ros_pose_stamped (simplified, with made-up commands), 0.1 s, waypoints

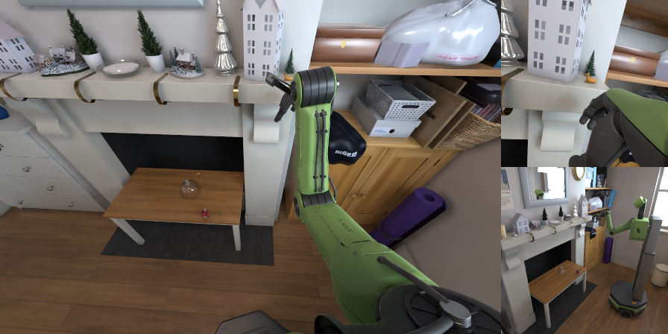R 616 -245 700, 44 18 -88, 74 -62 25, 50, tips 15 14 124, 24 80 125, 6 79 126, -10 40 66. Base. Head -14 45. Camera 129 -20 974, 69 -17 -70, -25 -97 0
pose: {position: {x: 0.6163, y: -0.2453, z: 0.6995}, orientation: {x: 0.866, y: 0.435, z: 0.246, w: 0.020}}
gripper: {position: 0.0501}
thumb: {thumb_x: 0.0154, thumb_y: 0.0145, thumb_z: 0.1241}
index: {index_x: 0.0241, index_y: 0.0796, index_z: 0.1250}
middle: {middle_x: 0.0061, middle_y: 0.0795, middle_z: 0.1256}
ring: {ring_x: -0.0100, ring_y: 0.0402, ring_z: 0.0655}
base: {forward: 0.0000, left: 0.0000, turn_left: 0.000}
head: {pan: -0.249, tilt: 0.781}

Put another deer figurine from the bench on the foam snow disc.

pose: {position: {x: 0.6046, y: -0.2164, z: 0.6232}, orientation: {x: 0.843, y: 0.503, z: 0.192, w: 0.019}}
gripper: {position: 0.0510}
thumb: {thumb_x: 0.0154, thumb_y: 0.0145, thumb_z: 0.1242}
index: {index_x: 0.0240, index_y: 0.0801, index_z: 0.1258}
middle: {middle_x: 0.0070, middle_y: 0.0797, middle_z: 0.1256}
ring: {ring_x: -0.0100, ring_y: 0.0406, ring_z: 0.0651}
base: {forward: 0.0002, left: 0.0000, turn_left: 0.000}
head: {pan: -0.248, tilt: 0.779}
